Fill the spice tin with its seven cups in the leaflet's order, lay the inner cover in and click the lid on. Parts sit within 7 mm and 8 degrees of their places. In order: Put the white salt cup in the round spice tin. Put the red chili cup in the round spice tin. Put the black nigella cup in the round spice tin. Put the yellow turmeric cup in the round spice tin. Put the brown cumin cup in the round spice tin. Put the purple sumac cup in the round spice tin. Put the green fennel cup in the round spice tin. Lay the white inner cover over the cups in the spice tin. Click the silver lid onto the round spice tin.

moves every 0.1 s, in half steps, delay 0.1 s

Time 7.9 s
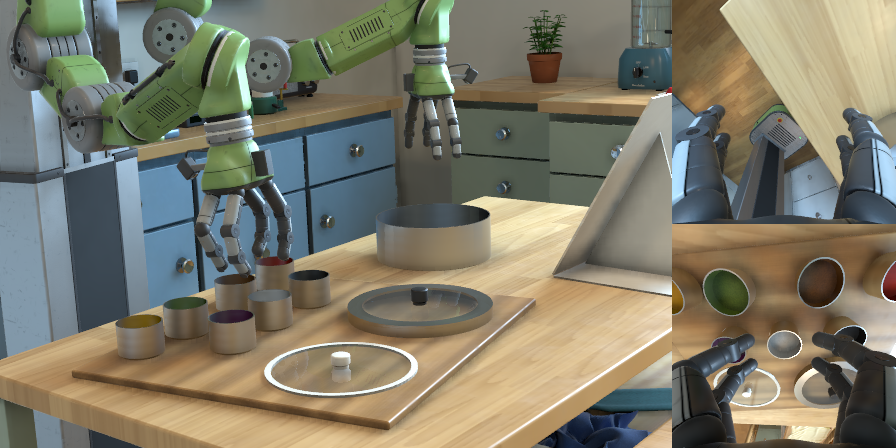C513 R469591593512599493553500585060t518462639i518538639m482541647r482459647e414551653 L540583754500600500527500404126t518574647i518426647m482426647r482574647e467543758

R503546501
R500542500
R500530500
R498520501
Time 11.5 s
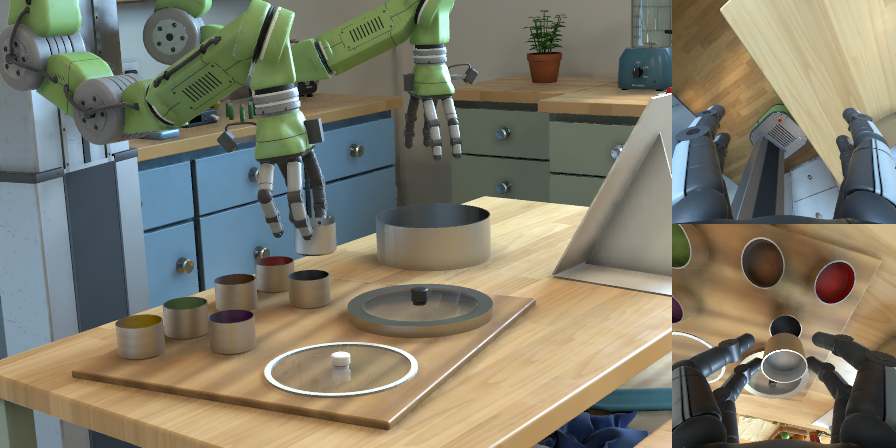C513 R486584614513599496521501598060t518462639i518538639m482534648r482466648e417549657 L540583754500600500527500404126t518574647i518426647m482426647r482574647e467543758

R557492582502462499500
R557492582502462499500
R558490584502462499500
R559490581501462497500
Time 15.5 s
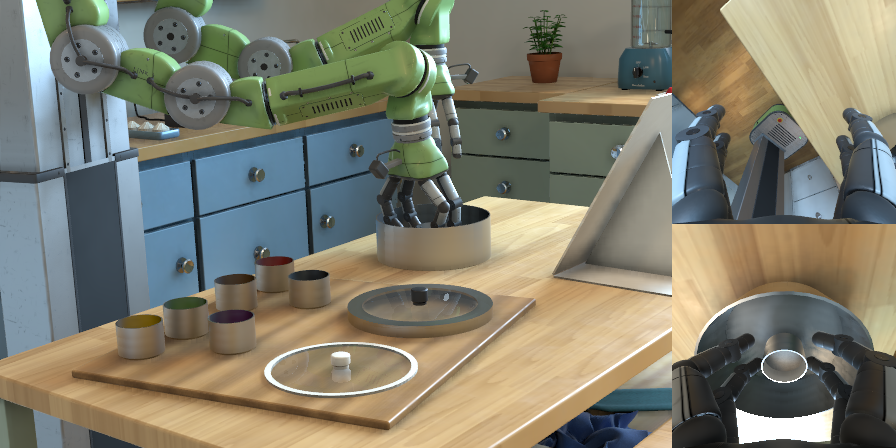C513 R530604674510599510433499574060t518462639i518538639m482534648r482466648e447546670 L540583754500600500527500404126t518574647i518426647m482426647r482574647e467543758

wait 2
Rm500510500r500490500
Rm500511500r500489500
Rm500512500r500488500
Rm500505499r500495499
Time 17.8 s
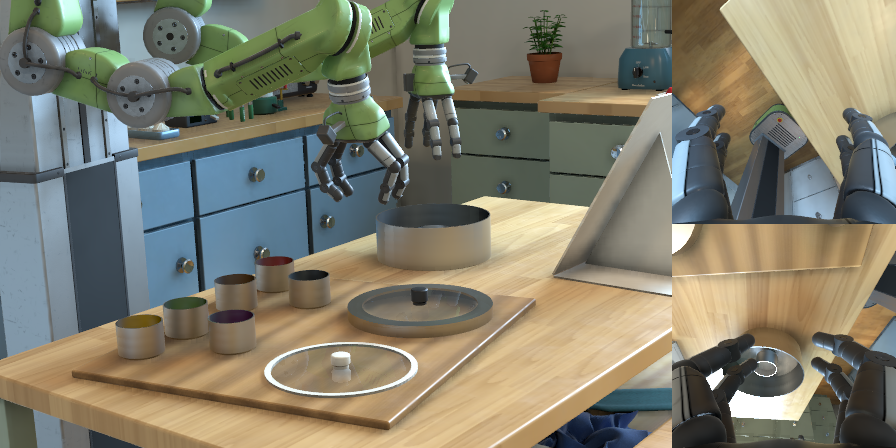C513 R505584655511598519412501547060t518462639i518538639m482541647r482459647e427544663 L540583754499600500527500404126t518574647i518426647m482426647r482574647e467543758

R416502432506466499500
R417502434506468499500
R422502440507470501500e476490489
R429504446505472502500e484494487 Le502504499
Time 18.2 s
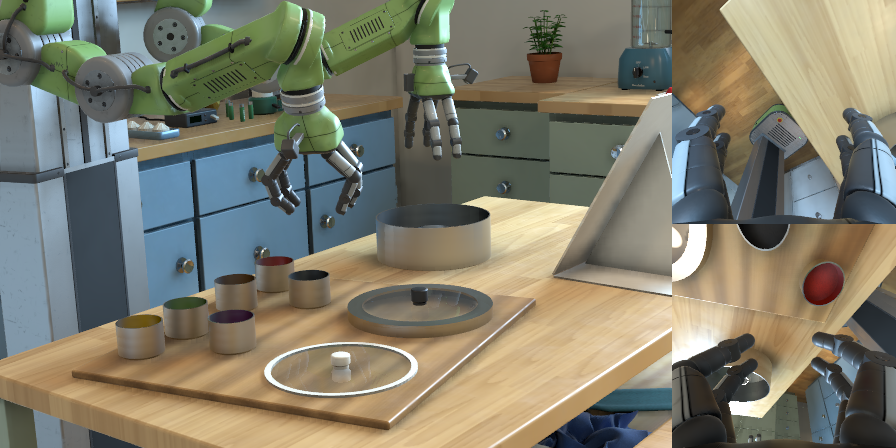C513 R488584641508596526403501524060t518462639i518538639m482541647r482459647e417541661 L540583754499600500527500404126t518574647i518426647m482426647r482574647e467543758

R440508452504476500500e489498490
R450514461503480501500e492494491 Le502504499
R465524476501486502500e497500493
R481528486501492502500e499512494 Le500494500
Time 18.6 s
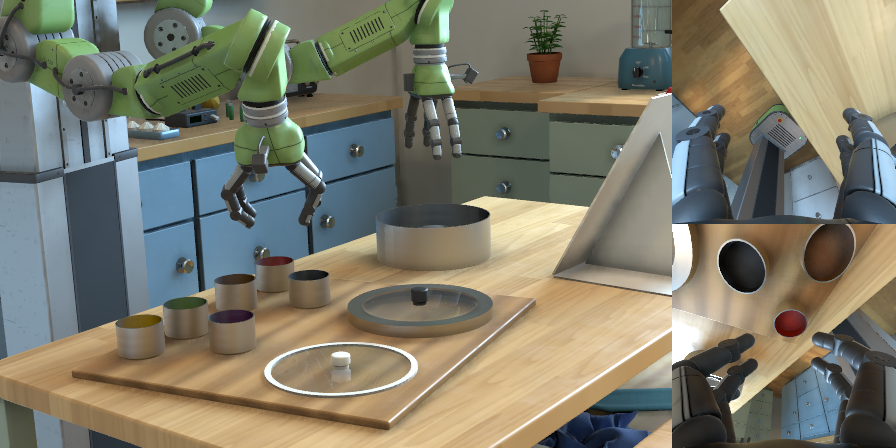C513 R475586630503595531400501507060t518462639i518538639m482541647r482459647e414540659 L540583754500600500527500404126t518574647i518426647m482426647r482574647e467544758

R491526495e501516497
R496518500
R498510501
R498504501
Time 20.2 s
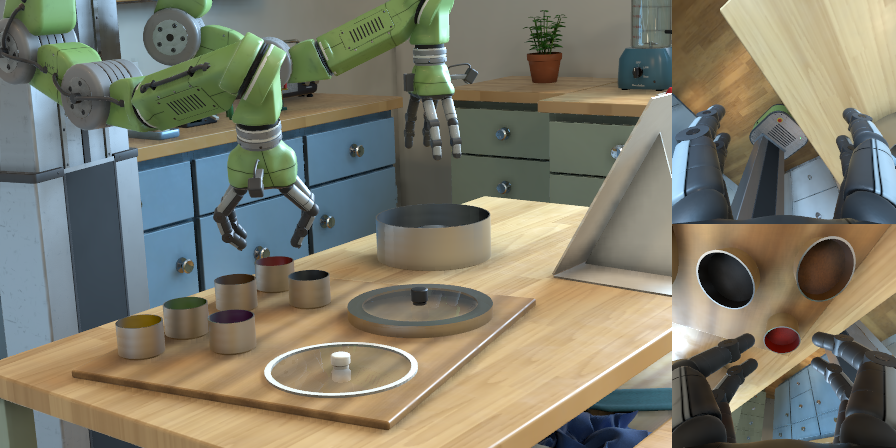C513 R473593629501595531400500503060t518462639i518538639m482541647r482459647e414544659 L540583754500600500527500404126t518574647i518426647m482426647r482574647e467543758

R500540500
R500532500
R498522501
R496512502
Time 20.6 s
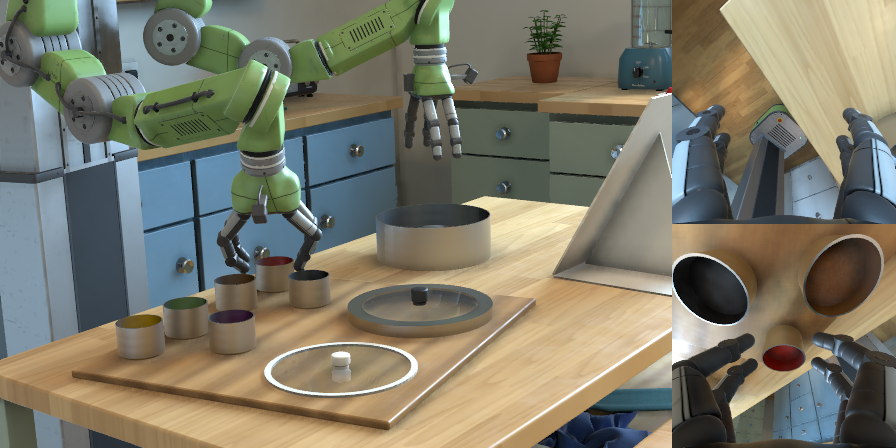C513 R473602629501595531400500503060t518462639i518538639m482541647r482459647e414549659 L540583754500600500527500404126t518574647i518426647m482426647r482574647e467543758

hold
R498500501
hold
hold
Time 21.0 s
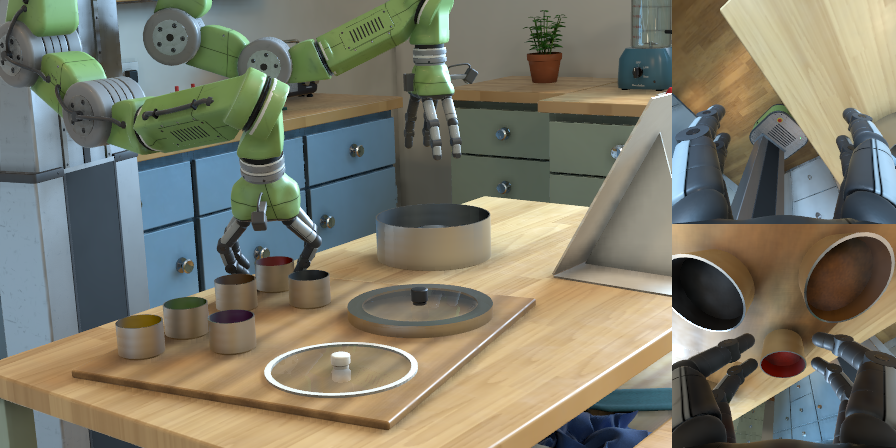C513 R473604629501595531400500503060t518462639i518538639m482541647r482459647e413550659 L540583754500600500527500404126t518574647i518426647m482426647r482574647e467543758

Rm500492500r500508500
Rm500491500r500509500
Rm500491500r500509500
Rm500492500r500508500
Rm500492500r500508500
Rm500491500
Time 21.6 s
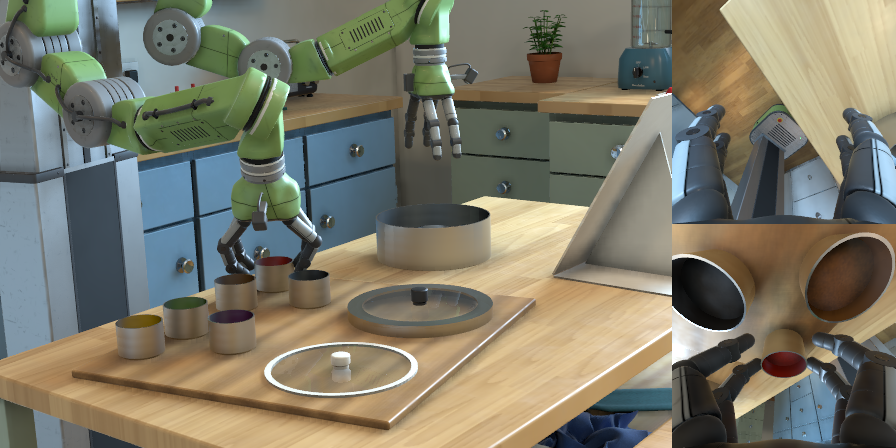C513 R473604629501595531400500503060t518462639i518538639m482534647r482466647e413550659 L540583754500600500527500404126t518574647i518426647m482426647r482574647e467543758

Rr500509500
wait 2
R498482501
R498462501
R498442501 L498498501
R498432501
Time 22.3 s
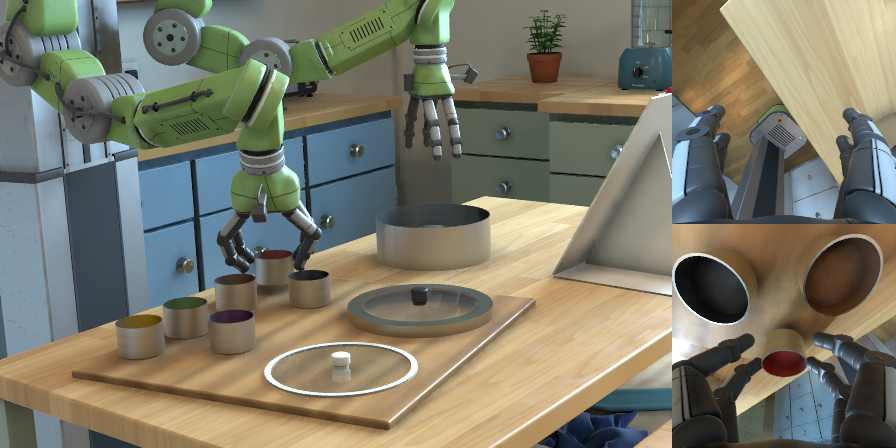C513 R473600629501595531400500503060t518462639i518538639m482534648r482466648e413548659 L540583754500600500527500404126t518574647i518426647m482426647r482574647e467543758

R498438501
R498458501
R498478501
hold
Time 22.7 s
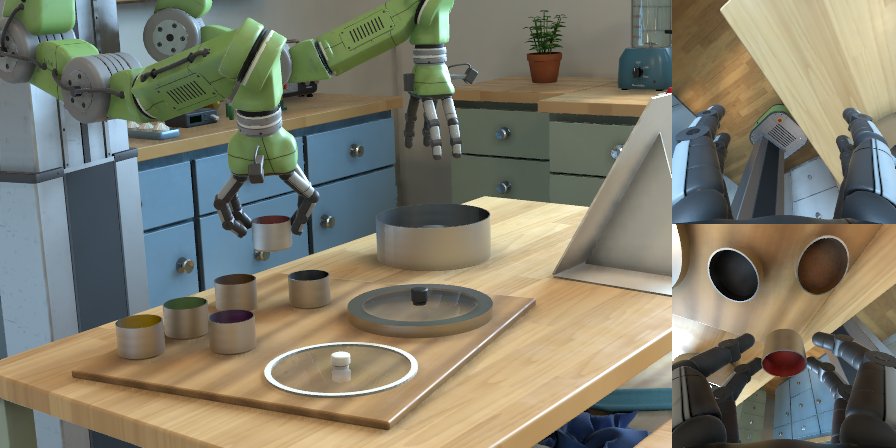C513 R473587629501595531400500504060t518462639i518538639m482534648r482466648e414540658 L540583754500600500527500404126t518574647i518426647m482426647r482574647e467543758

hold
hold
R510498513500496500500
R525496528500492500500
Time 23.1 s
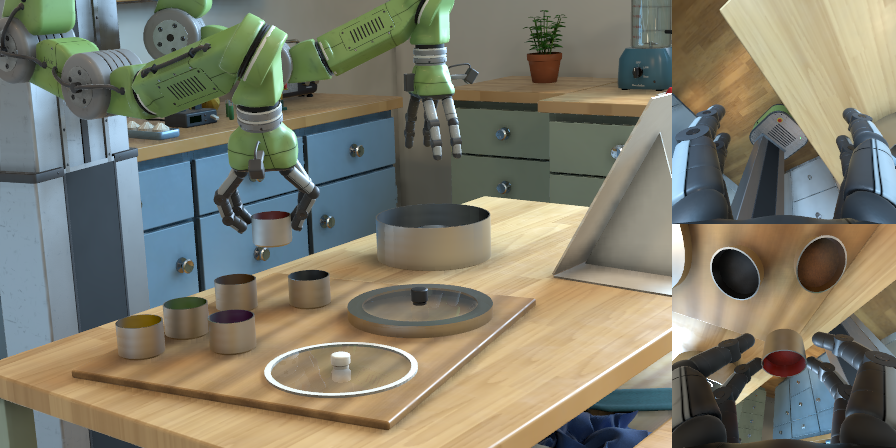C513 R473587629501595531400500503060t518462639i518538639m482534648r482466648e414539658 L540583754500600500527500404126t518574647i518426647m482426647r482574647e467543758

R544494546500486500500
R558492562500482500500
R566492572500478500500
R569492574499478498500
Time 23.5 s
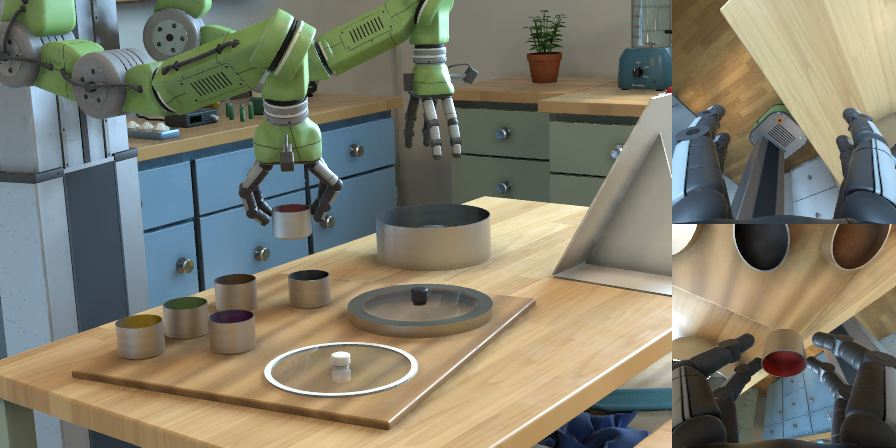C513 R482586638497595531400499494060t518462639i518538639m482534648r482466648e419539659 L540583754500600500527500404126t518574647i518426647m482426647r482574647e467543758

R572492576499478498500e552492508
R572490576499478498500e557478510 Le502502499
R570490576501478497500e560478513
R570490576501478497500e564484516
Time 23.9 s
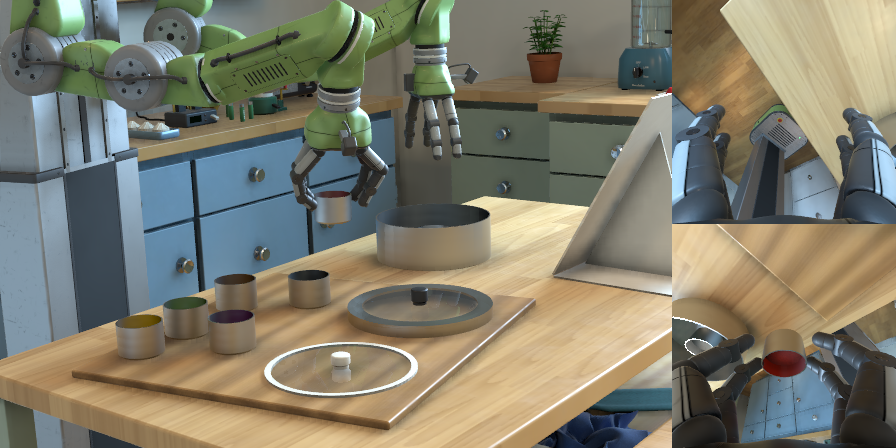C513 R498585655492595529403499476060t518462639i518538639m482534648r482466648e431537661 L540583754500600500527500404126t518574647i518426647m482426647r482574647e467543758

R571492574501478497500e567484519
R571490574501478497500
R565490570500480496500
R558492564500482496500
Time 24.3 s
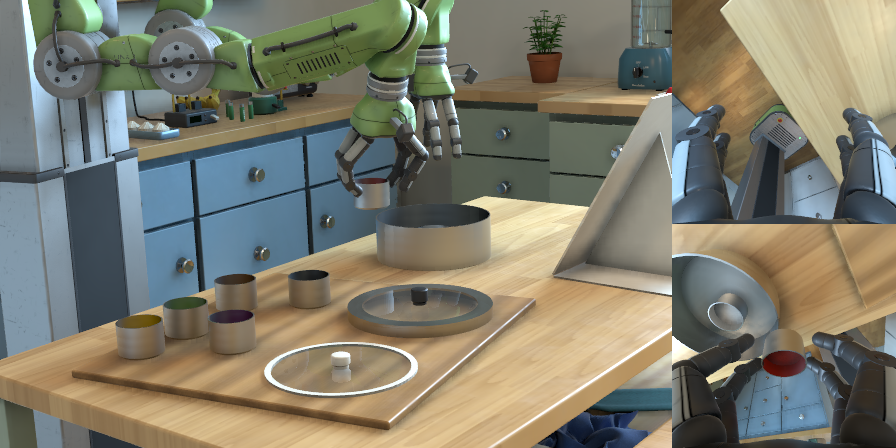C513 R514583671486595527408498460060t518462639i518538639m482534648r482466648e446532665 L540583754500600500527501404126t518574647i518426647m482426647r482574647e467544758

R550494555501484497500
R543496544501486497500
R531506532500490496500
R520514520498494496500
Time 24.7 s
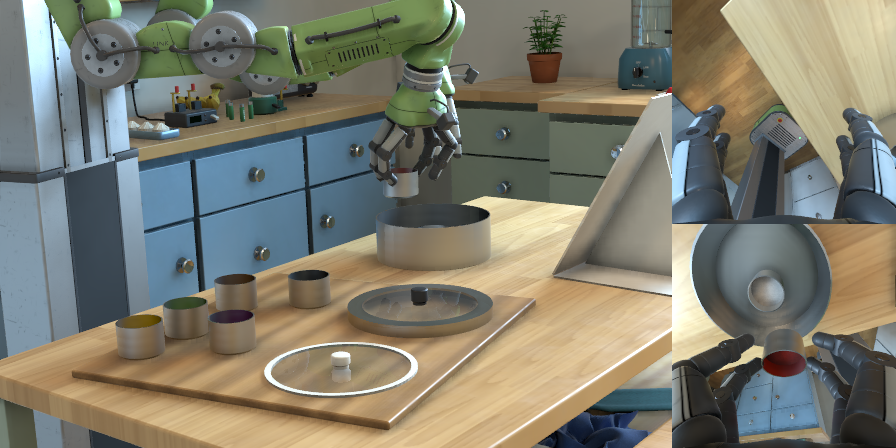C513 R525582684483595525414499449060t518462639i518538639m482534648r482466648e458527670 L541583755500600500527500404126t518574647i518426647m482426647r482574647e467544758

R508516509
R501514502501500497500
R497510497
R497504497
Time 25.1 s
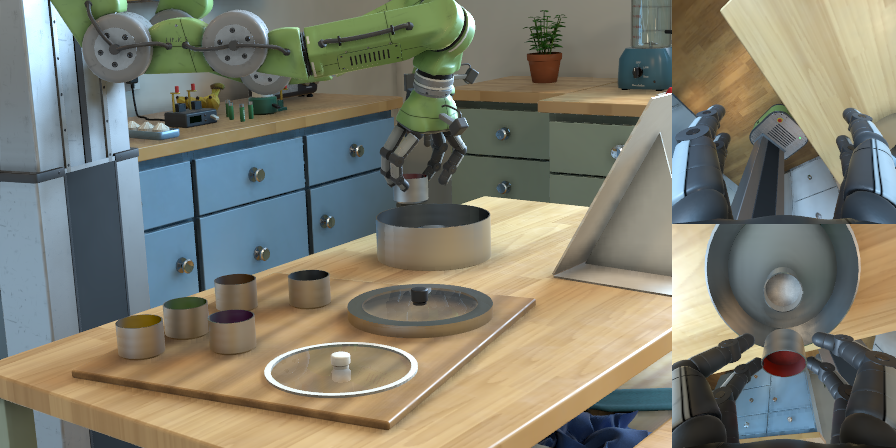C513 R529586687484596524416499446060t518462639i518538639m482534648r482466648e461528672 L541583754500600500527500404126t518574647i518426647m482426647r482574647e467544758

hold
hold
hold
hold
hold
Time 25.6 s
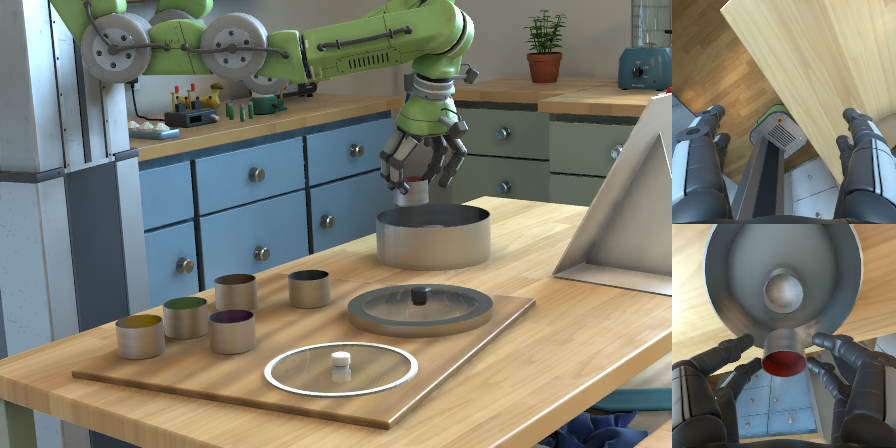C513 R529587686484596525416500446060t518462639i518538639m482534648r482466648e461529671 L541583754500600500527500404126t518574647i518426647m482426647r482574647e467544758

R495498498
hold
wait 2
R498506496
R500516496
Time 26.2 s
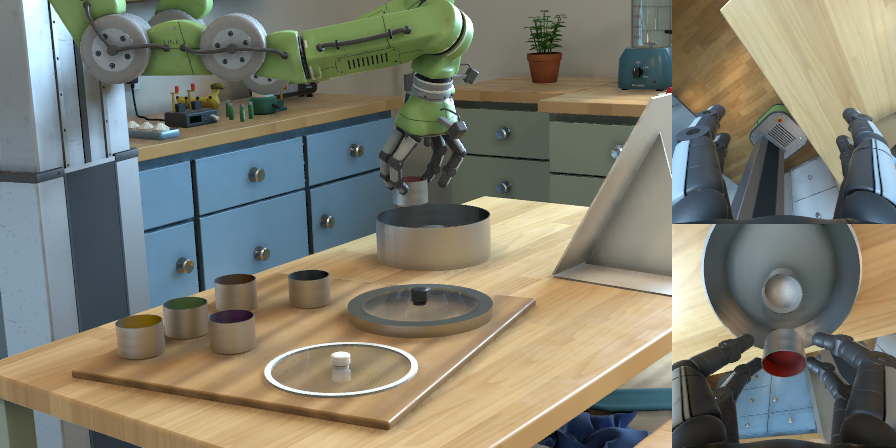C513 R528587686484596525416500446060t518462639i518538639m482534648r482466648e461529671 L541583754500600500527500404126t518574647i518426647m482426647r482574647e467544758

R497526499
R494532502499500498500
R494532502
R496528502
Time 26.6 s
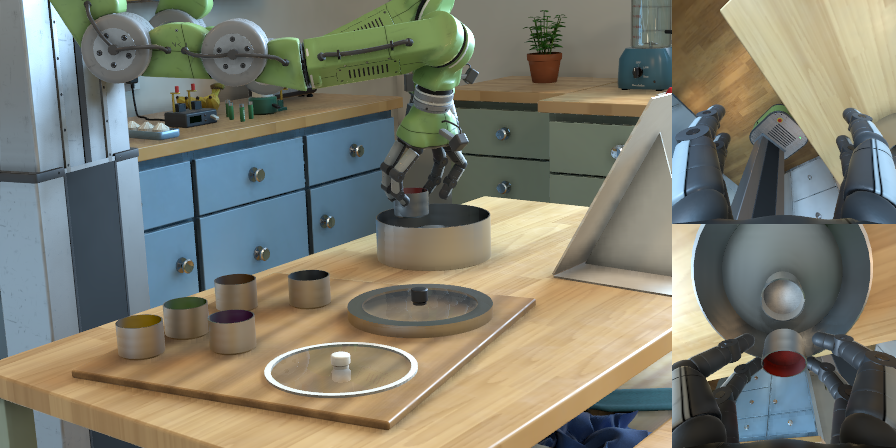C513 R529591686484596525416500446060t518462639i518538639m482534648r482466648e461532671 L541583754500600500527500404126t518574647i518426647m482426647r482574647e467544758

R496530500
R497532499
R497530499
R496524500
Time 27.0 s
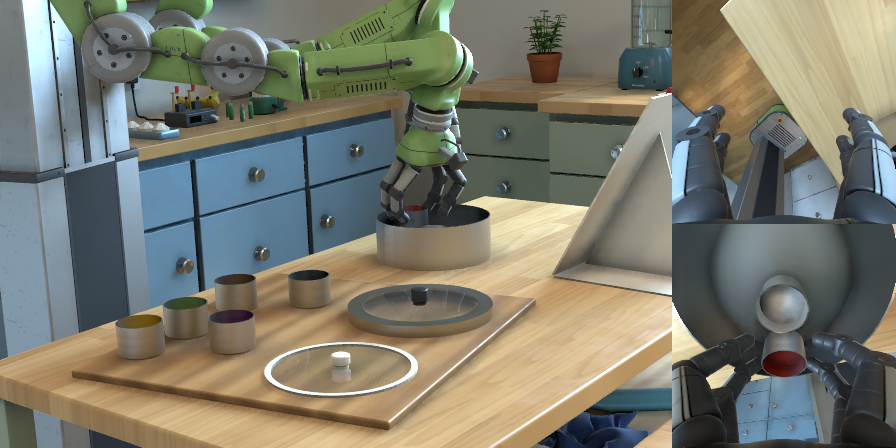C513 R528600686484596524416500446060t518462639i518538639m482534648r482466648e461535672 L540583754500600500527500404126t518574647i518426647m482426647r482574647e467544758

R496516500
R496506500
R497500499
hold
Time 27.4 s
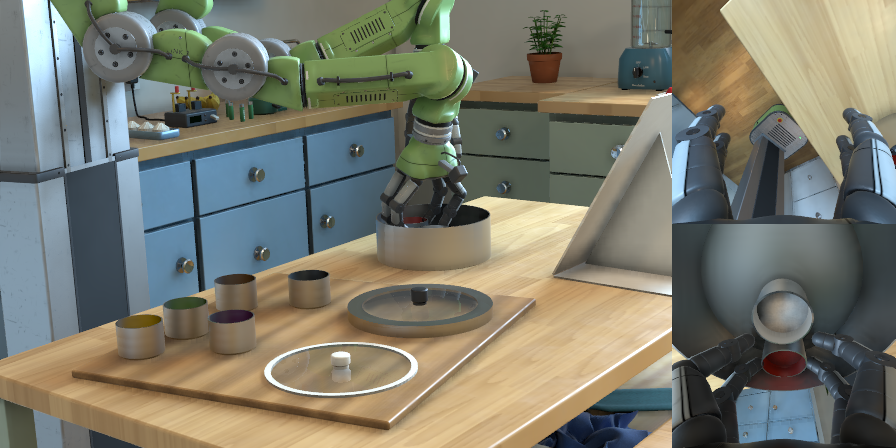C513 R528604687485596524416500446060t518462639i518538639m482534648r482466648e461536672 L541583754500600500527500404126t518574647i518426647m482426647r482574647e467544758

hold
Rm500507500r500493500
Rm500510500r500490500
Rm500511500r500489500
Rm500505499r500495499
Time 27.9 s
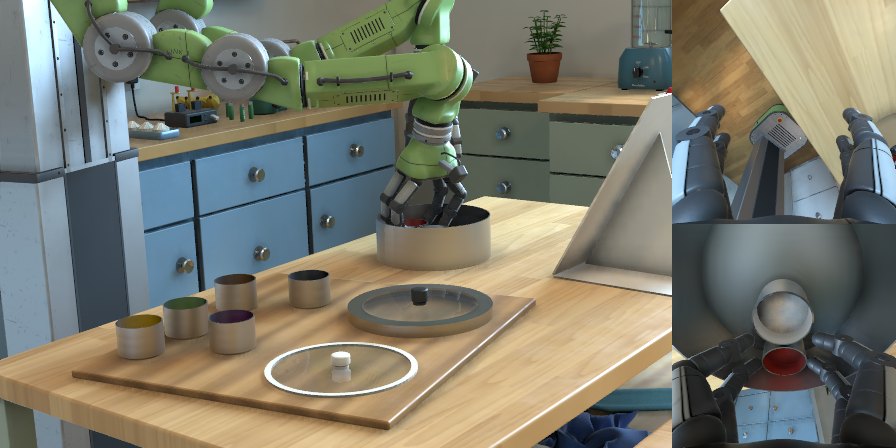C513 R528604686485596524416500446060t518462639i518538639m482538648r482462648e461536672 L541583754500600500527500404126t518574647i518426647m482426647r482574647e467544758

Rm500499499r500501499
Rm500496499r500504499
Rr500503499
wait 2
R496480500
